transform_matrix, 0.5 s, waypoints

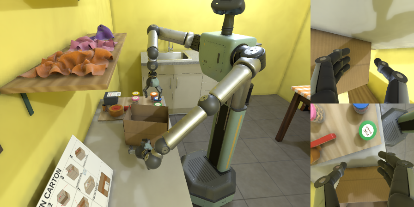R 454 -203 187, 1 1 -100, -85 52 0, 77, tips 0 -48 145, 23 47 146, 0 47 147, -23 47 146. L 683 135 76, 4 -91 -42, 100 4 0, 59, tips 0 39 145, 23 -38 147, 0 -38 147, -23 -38 147. Base. Camera 870 862 786, -33 -80 -50, -92 38 -1
right matrix: -0.522 -0.853 0.006 0.454 -0.853 0.522 0.008 -0.203 -0.010 -0.001 -1.000 0.187; gripper: 0.077; thumb: 0.000 -0.048 0.145; index: 0.023 0.047 0.146; middle: 0.000 0.047 0.147; ring: -0.023 0.047 0.146
left matrix: -0.013 0.999 0.039 0.683 0.418 0.041 -0.908 0.135 -0.909 0.004 -0.418 0.076; gripper: 0.059; thumb: 0.000 0.039 0.145; index: 0.023 -0.038 0.147; middle: 0.000 -0.038 0.147; ring: -0.023 -0.038 0.147
base: 0.000 0.000 0.000

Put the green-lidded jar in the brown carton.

right matrix: -0.522 -0.853 0.003 0.390 -0.853 0.522 0.006 -0.254 -0.006 0.000 -1.000 0.125; gripper: 0.078; thumb: 0.000 -0.049 0.145
left matrix: -0.014 0.999 0.039 0.682 0.418 0.041 -0.907 0.134 -0.908 0.004 -0.418 0.076; gripper: 0.060; thumb: 0.000 0.040 0.145
